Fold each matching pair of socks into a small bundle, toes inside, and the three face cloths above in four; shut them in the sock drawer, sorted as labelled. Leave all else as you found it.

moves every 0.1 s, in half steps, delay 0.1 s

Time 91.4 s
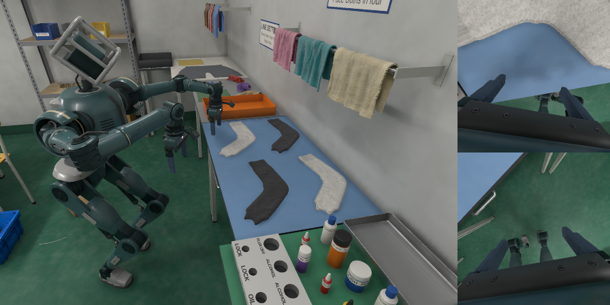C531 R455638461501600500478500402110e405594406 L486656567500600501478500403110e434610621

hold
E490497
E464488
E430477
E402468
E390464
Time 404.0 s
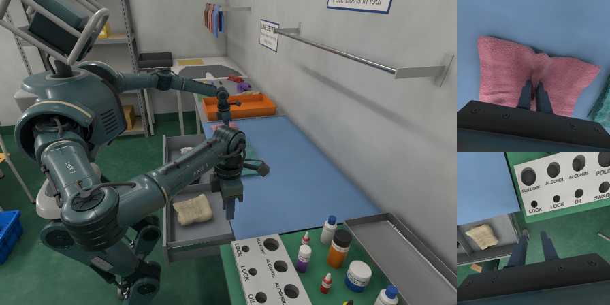C531 R503624379500600500522500402028e449577328 L501663576512599503522500403010e424586560

L498458500
L500456498500500502500
L500452500
L498450500
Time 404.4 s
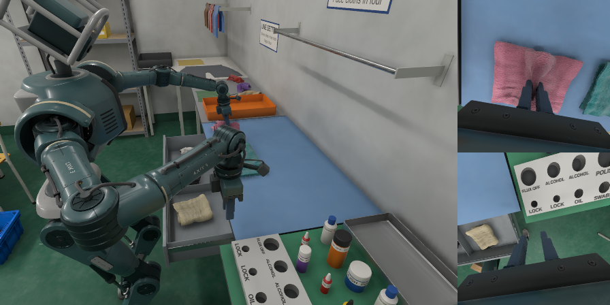C531 R503624379500600500522500402028e449577328 L501654576512599503522500402010e422583562

L495444497500502500500
L492442490500502502500
L484436482e480464516
L476434470e470464522
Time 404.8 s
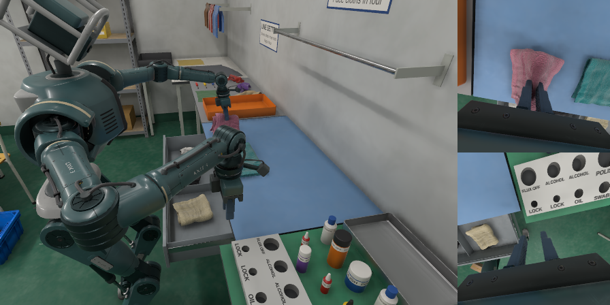C531 R503624379500600500522500402028e449577328 L499643575511599502521500402010e420578564

L466438458500500502500e465468521
L462448449e467476519
L464464443498500502500e470480516
L466480441496500501500
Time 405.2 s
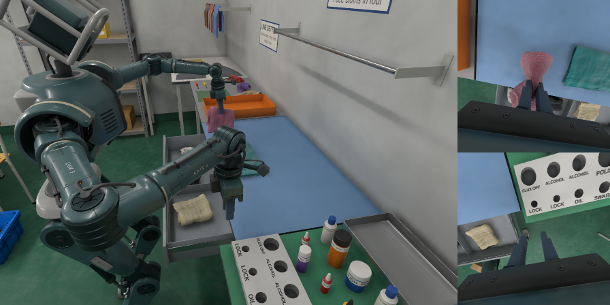C531 R503624379500600500522500402028e449576328 L492630564511599502521500402010e411570570

L465494437495500503500
L466496431495500503500
L466494423494500501500
L465494418494500501500
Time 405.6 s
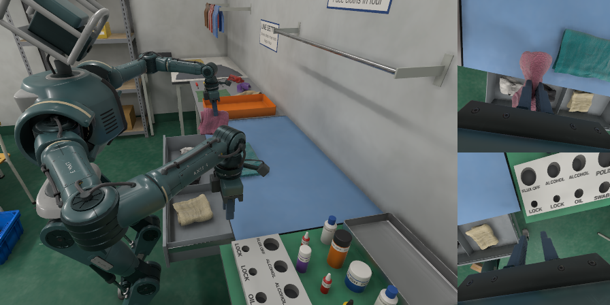C531 R503624379500600500522500402028e449577328 L485629552510600499521497402010e408570571

L466496414494500501500
L468498413494502501500
L471498409494502501500
L472496408494500501500e516494493
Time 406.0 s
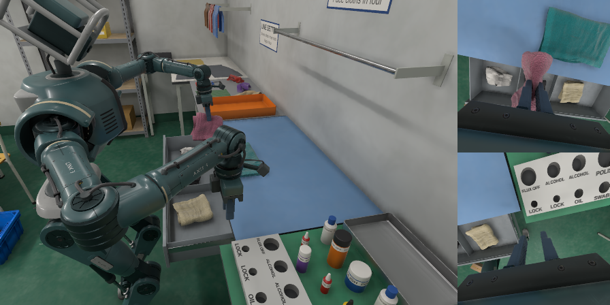C531 R503624379500600500522500402028e449577328 L478628531510599495521493402010e407570571

L474498406494500501500e523490489
L476498406494500501500
L480500407494500501500
L485498411494500501500
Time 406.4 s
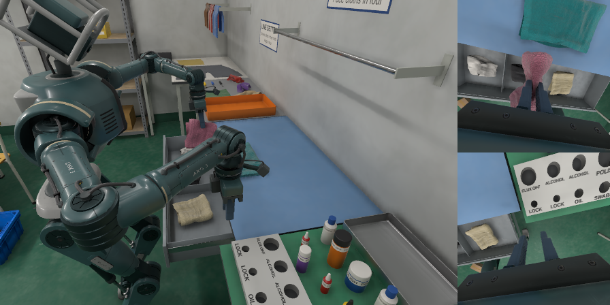C531 R503624379500600500522500402028e449577328 L473627514509599491521490403010e411569570

L489500413492502500500
L491500414490502500500
L493500412488500499500e541496470
L495502411488500499500
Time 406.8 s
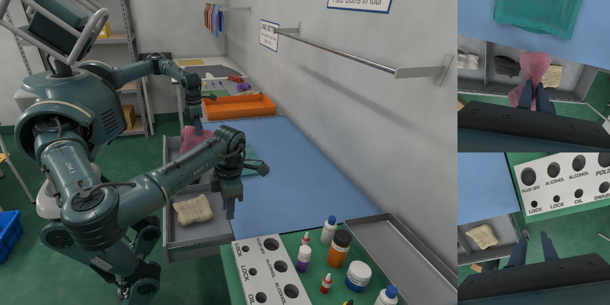C531 R503624379500600500522500402028e449577328 L470627494510598485520483404010e422569563

L498504409488500499500
L498506409486502499500
L500508408486502497500
L500508408486500497500
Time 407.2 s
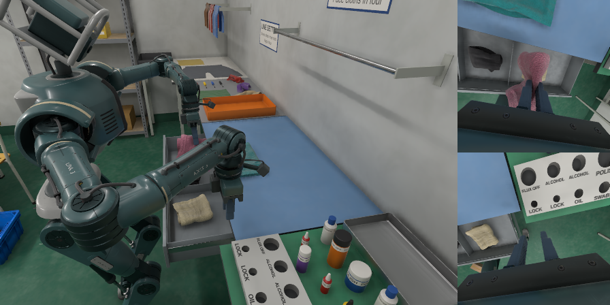C531 R503624379500600500522500402028e449577328 L470628477510597477520476405010e429570557

L503510406486500499500
L504512409486500499500e542516448
L505514413486500499500e538512451
L505514415486500499500
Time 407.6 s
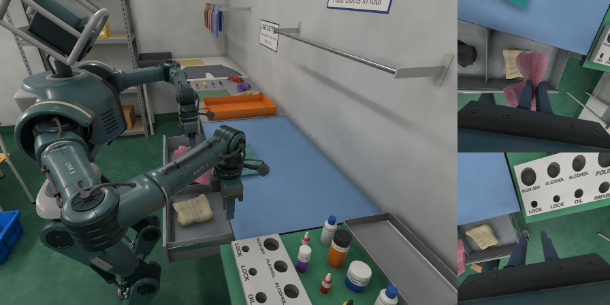C531 R503624379500600500522500402028e449577328 L471631458511594469519467407009e438573547

L508516418486502497500
L510518420486502497500
L513524425484500498500
L514530427480500498500
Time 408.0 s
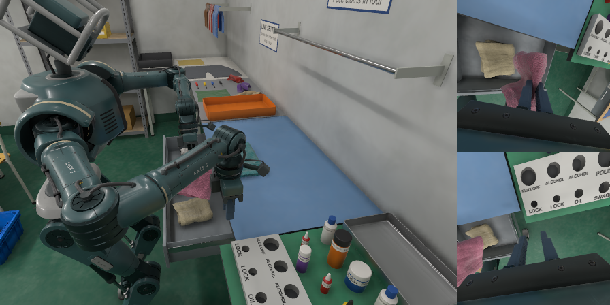C531 R503624379500600500522500402028e449577328 L472635441511591460518459411009e445577536

L515542432478500497500
L514552436479500495500e505550468
L513558443480500496500
L511560453480500496500
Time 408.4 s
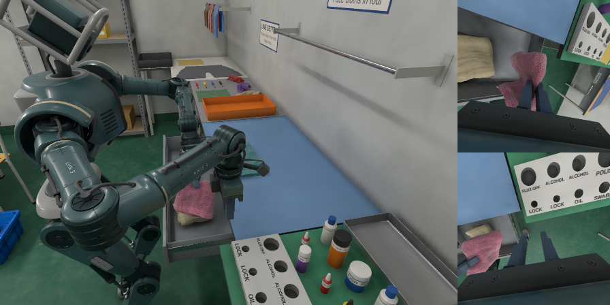C531 R503624379500600500522500402028e449577328 L475644426513584448517446417009e448587528

L508558465480500498500
L506554473480500498500
L507550479482500496500
L506550483484500496500
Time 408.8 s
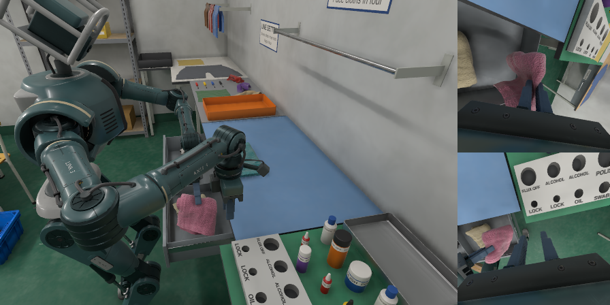C531 R503624379500600500522500402028e449576328 L477656419514576437516436425009e446598524

L504548484484500496500
L503544486486500499500e487534495
L502540490486500499500e489528495
L501536494488500497500
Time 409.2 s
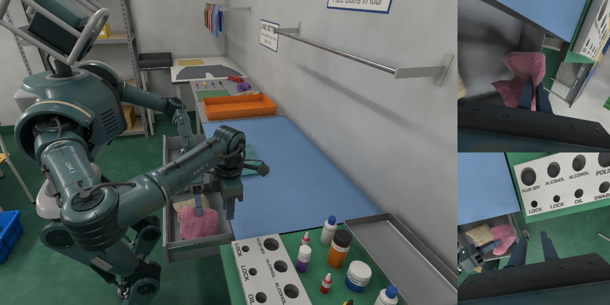C531 R503624379500600500522500402028e449577328 L478665416515570430515428432009e443607522

L501534496490500498500
L501528496492500498500
L500516498494498499500
hold
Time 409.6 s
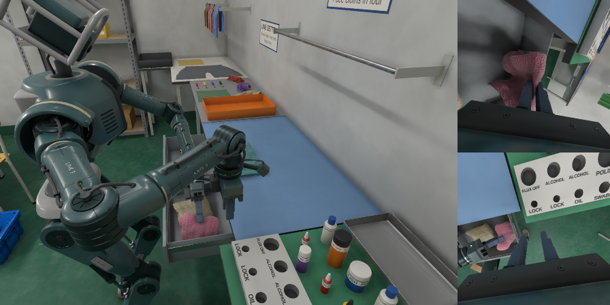C531 R503624379500600500522500402028e449577328 L478672415516565426514424437009e440613521

L502500500498500500500
hold
L500500500
hold
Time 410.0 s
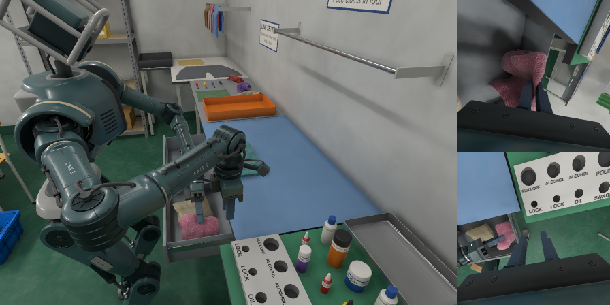C531 R503624379500600500522500402028e449577328 L478672415516564425514423437009e440613521

hold
hold
hold
hold
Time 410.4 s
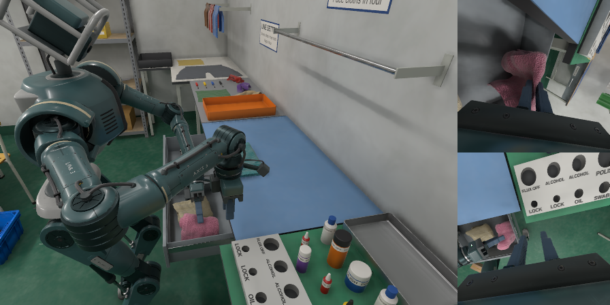C531 R503624379500600500522500402028e449577328 L478672415516564425514423437009e440613522

hold
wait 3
R500500498 L500484500
R501500494 L500470498
R503498488 L502458498
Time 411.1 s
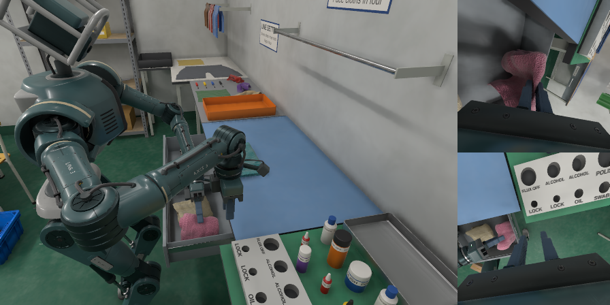C531 R503624379500600500522500403028e449577328 L478671415516564425514424437009e440613522

R503498486 L500452498
R504496482500502500500 L501446496e512470509
R504496480 L501442494
R508494473 L502442490
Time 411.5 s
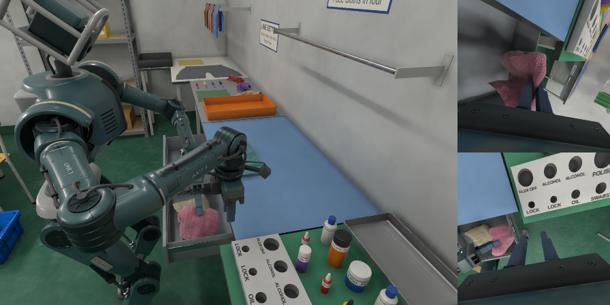C531 R504623377500600500522500402028e448577327 L478662415516564425514423437009e442608524

R509492469 L505446489
R508488465 L506456481
R509486461 L507468471
R511480453 L511476451
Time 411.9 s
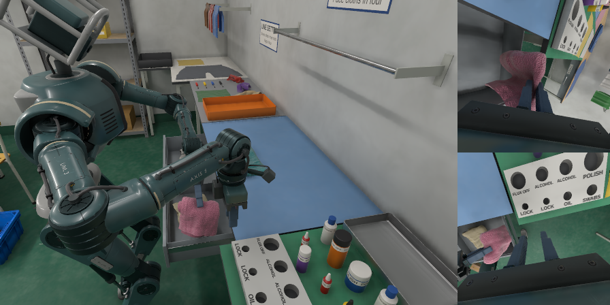C531 R505622371500600500521500402028e446576325 L479651412516564425514424437009e444603523

R511478449 L514480436
R511480451 L516486428e518492430
R510486455 L516496428e514492427
R511492461 L517516434
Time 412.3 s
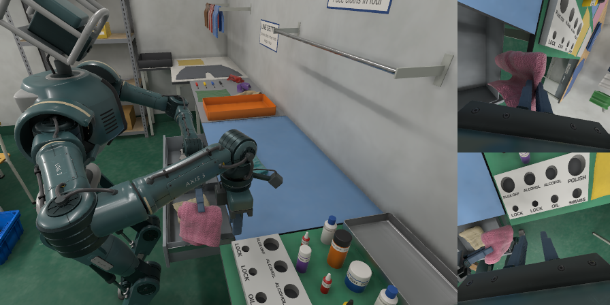C531 R507617360500600500521500402028e444575323 L482647400516564425514424437009e448602512

R509498467 L515534442
R505500477 L509554459
R502500484 L505562479
L499568504
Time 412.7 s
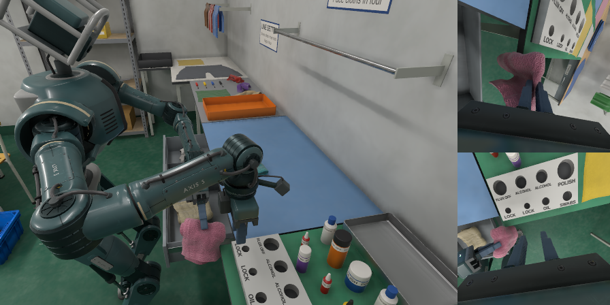C531 R509616354500600500521500402028e442575323 L485653388516564425514424437009e447605498

R500500498 L495568523
L492554537
L490532543e494512538
L489516549e497502549
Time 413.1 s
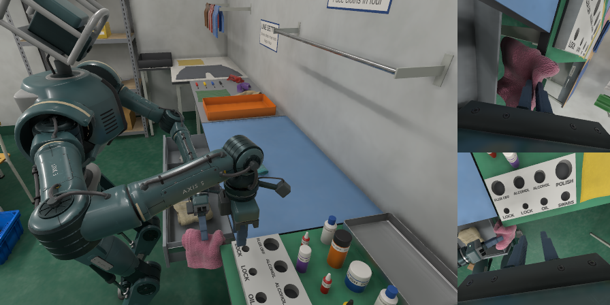C531 R509616353500600500521500402028e442575322 L484666391516564425514423437009e444612499

L488512553
L487508557
L486506554
L488504553
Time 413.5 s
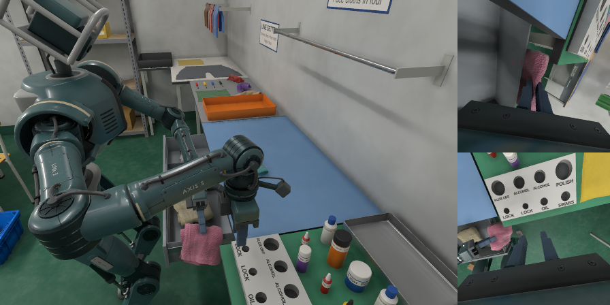C531 R509616353500600500521500402028e442575322 L481669402517564425514423437009e443613509

L489502547
L491500541
L491500533e495494532
L496500520
